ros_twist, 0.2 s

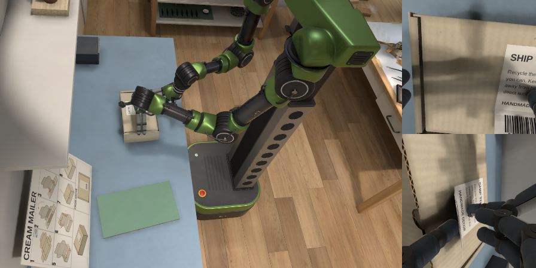R 490 -45 108, 84 5 -54, 54 4 84, 17, tips 0 -19 146, 12 15 146, -12 15 146. L 534 29 91, 0 4 -100, 6 -100 -4, 126, tips 0 72 145, 12 -70 147, -12 -71 147. Base. Camera 587 846 1313, -21 -50 -84, -98 14 17

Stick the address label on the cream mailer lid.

right_twist: {linear: {x: -0.018, y: -0.004, z: -0.003}, angular: {x: 0.00, y: 0.07, z: 0.00}}
right_gripper: {position: 0.015}
right_thumb: {thumb_x: 0.000, thumb_y: 0.000, thumb_z: 0.000}
right_index: {index_x: 0.000, index_y: 0.000, index_z: 0.000}
right_middle: {middle_x: 0.000, middle_y: 0.000, middle_z: 0.000}
left_twist: {linear: {x: 0.000, y: 0.000, z: 0.000}, angular: {x: 0.00, y: 0.00, z: 0.00}}
left_gripper: {position: 0.125}
left_thumb: {thumb_x: 0.000, thumb_y: 0.000, thumb_z: 0.000}
left_index: {index_x: 0.000, index_y: 0.000, index_z: 0.000}
left_middle: {middle_x: 0.000, middle_y: 0.000, middle_z: 0.000}
cmd_vel: {linear: {x: 0.000, y: 0.000}, angular: {z: 0.00}}
